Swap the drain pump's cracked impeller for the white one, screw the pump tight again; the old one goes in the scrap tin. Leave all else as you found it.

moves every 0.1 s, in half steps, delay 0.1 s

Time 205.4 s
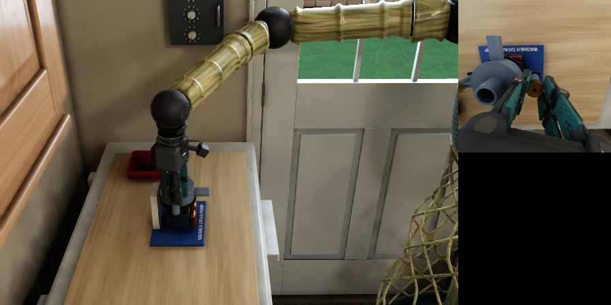C530 R470679509500600500462500408024e531610619

R500504500498602500500e492498448
R500504500498576500500
R500504500498534500500
hold
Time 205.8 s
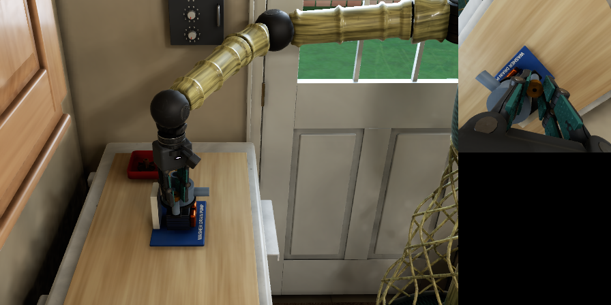C530 R470679509500600500412500453024e531611619

hold
R500504500500486500513
R500504500500470500500e492494446
R498502502500440500500
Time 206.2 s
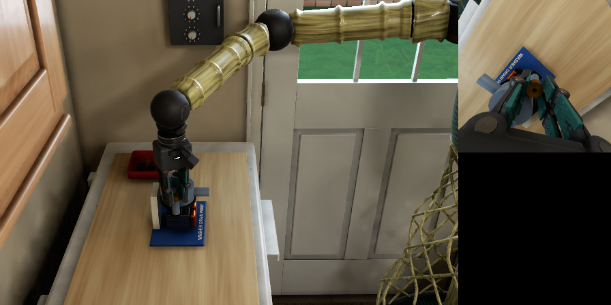C530 R470679509500600500412500453028e531611619

R498504504500412500500e490488446
R498502502498400500500
R500504502500398498500e492488448
R498502502500398500500
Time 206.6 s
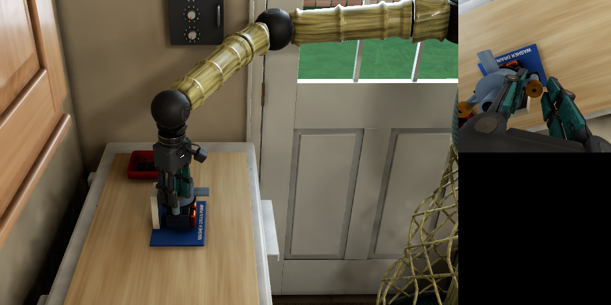C530 R470679509500600500452500412037e531610619

R498504502500398500500e490486446
R498502502500398500500
R498502502500398500500e490486446
R498502502500398500500e490490444
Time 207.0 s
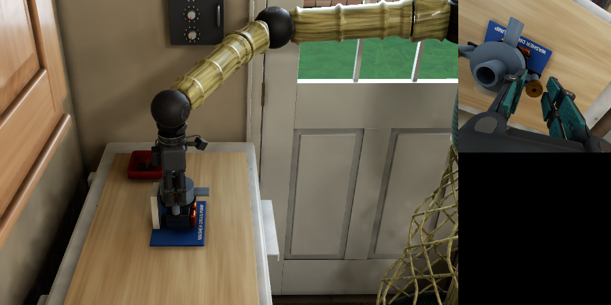C530 R470679509500600500525500403037e531609619

R500504502500398498500
R498504502500398500500e490486444
R500504502500398500500
R500504502500398500500e490490444
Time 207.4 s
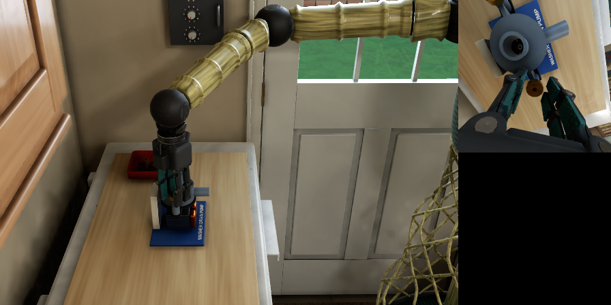C530 R469679509500600500585500447037e531608619

R498502500500398500500
R500504500500398500500e490488444
R498502500500398500500e490486444
R498504502500398500500e492488448
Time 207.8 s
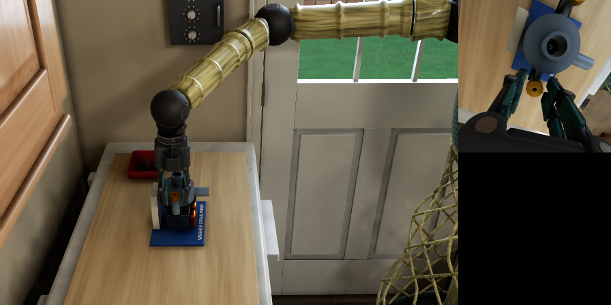C530 R470679509500600500598500520037e531607619

R498504502500398500500e492486448
R500504502500398500500e492488448
R500504502500398500500e492490448
R498504502500398500500
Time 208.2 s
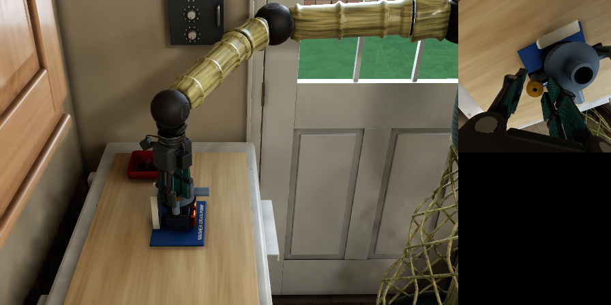C530 R470679509500600500557500582037e530607619

R498504502500398500500e490486444
R498502502500398500500e490486444
R500502502500400500481e490492444
R498502500500436500500
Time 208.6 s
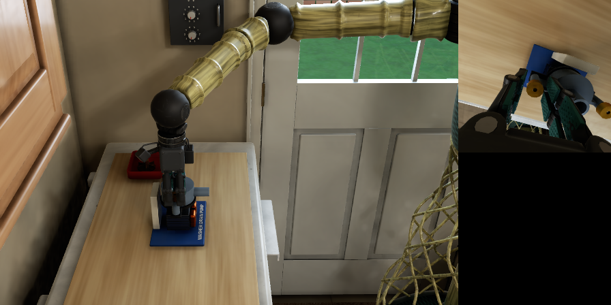C530 R470679509500600500485500599037e530606619

R498504500500484500500
R500504500500536500500
R500504500500578500500e492492446
R500504500498598498500
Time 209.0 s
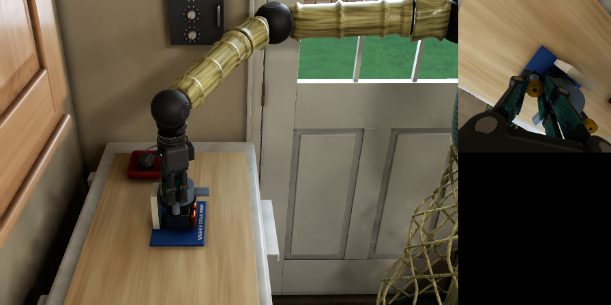C530 R470679509500600500469500595025e530606619

R498504500498602498500e492492446
R500504500498602500500e492494448
R500504500500600500500e494500448
R500506500500600500500
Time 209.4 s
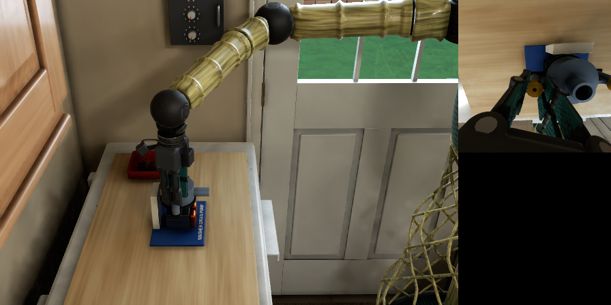C530 R470679509500600500541500591024e530607619

R500506500498602500500e492492448
R500506500498602500500e492498448
R500506500498602500500
R500506500498602500500e492496448
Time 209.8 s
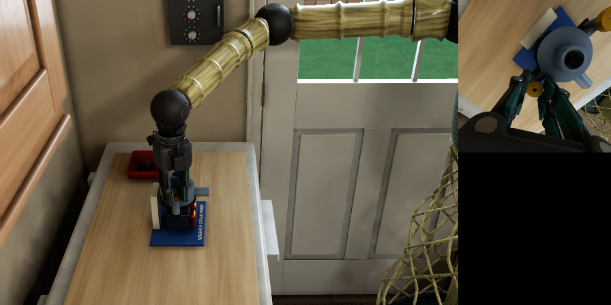C530 R470679509500600500592500539024e531607619

R500506500500602500500
R500506500500602500500e492496446
R500506500500604500500e494502448
R500504500498604500500
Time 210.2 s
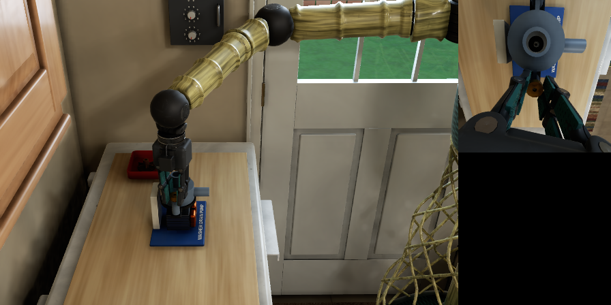C530 R470679509500600500594500467024e531608619

R500504500498604500500e492496448
R500504500498604500500
R500504500498602500500e492498448
R500504500498602500500
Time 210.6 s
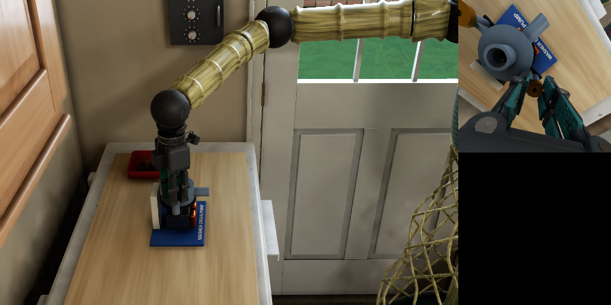C530 R470679509500600500546500411024e531609619

R500504500498604500500e492498448
R500504500498604500500
R500504500498604500500e492498448
R500504500498602500500e492502446
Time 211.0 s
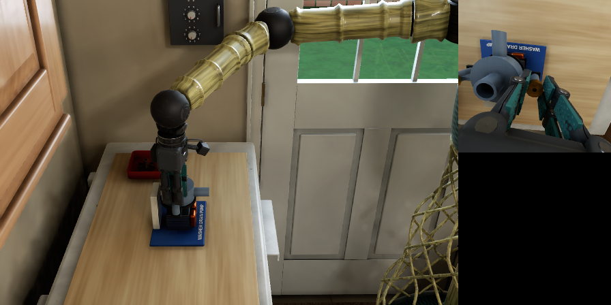C530 R470679509500600501473501404024e531610619

R500504500498574500500
R500504500498536500500
hold
R500504500500506500504
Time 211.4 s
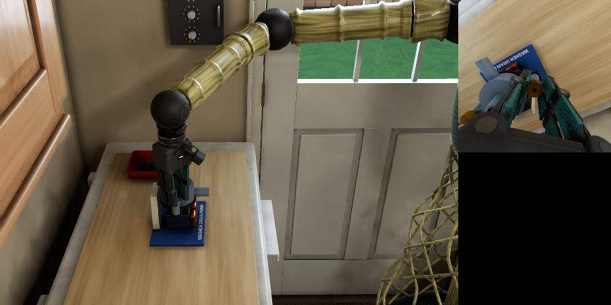C530 R470679509500600500430500428025e531611619

hold
R498504500500504500515
hold
hold
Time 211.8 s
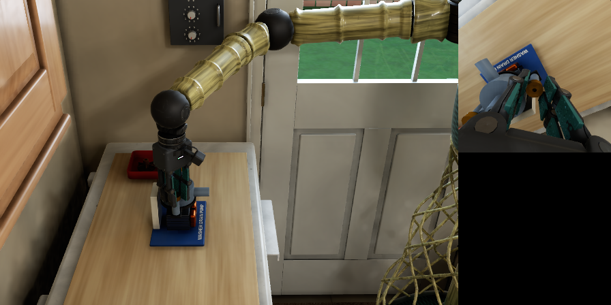C530 R470679509500600500429500429036e531611619

R500504504498500498500
hold
R498492502
R498476500500500500500
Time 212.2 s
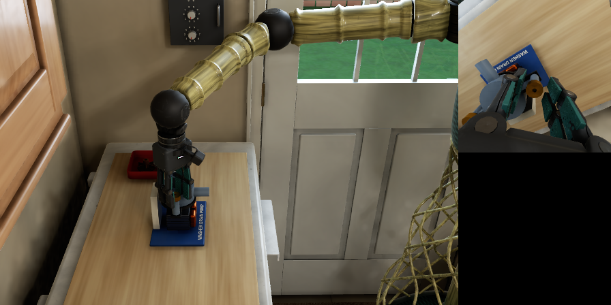C530 R470679509500600500429500430040e531611619

R502458500500500504500e490474454
R510448500498500508500e492468468
R520442496492500516500e492464480
R532444490488500526500e496464496
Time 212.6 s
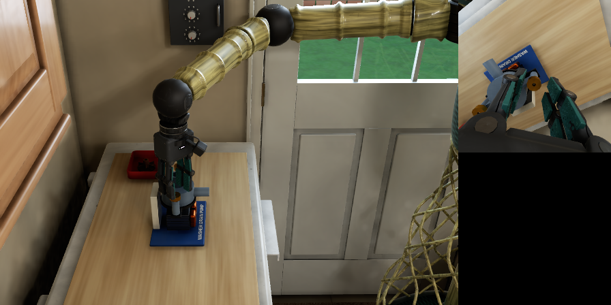C530 R471671508497600499429497430040e531607622

R546450484486500532500e498472500
R554458482486500534500
R552462482486500534500
R548466482484500534500
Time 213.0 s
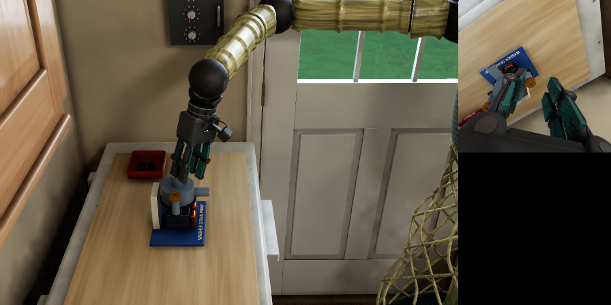C530 R480659505475596490432475431040e533603634

R540472486486500528500e488488460
R532480490492500518500
R518490494496500510500
hold
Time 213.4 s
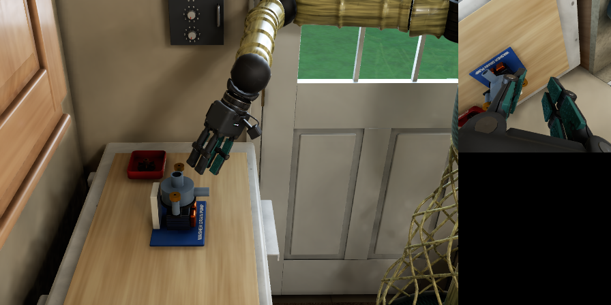C530 R490652501455587482439455435040e535601640

hold
hold
hold
hold
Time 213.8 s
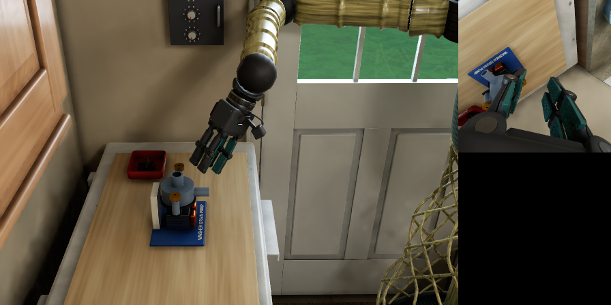C530 R491651501453586481440454435040e535601641

hold
R498504502
hold
hold
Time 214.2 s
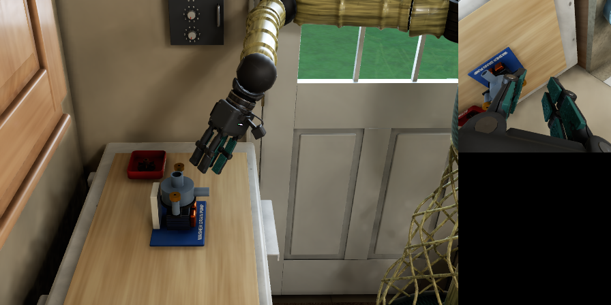C530 R491651501454587481440454435040e535601641

hold
hold
hold
hold
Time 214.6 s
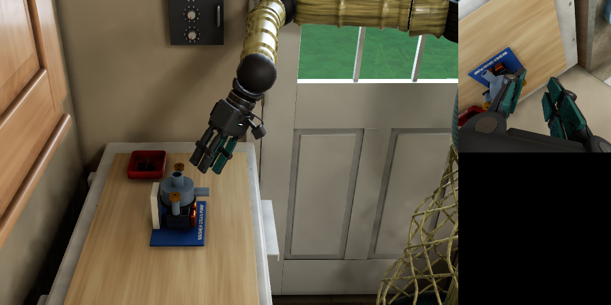C530 R491651501454587481440454435040e535601641

done
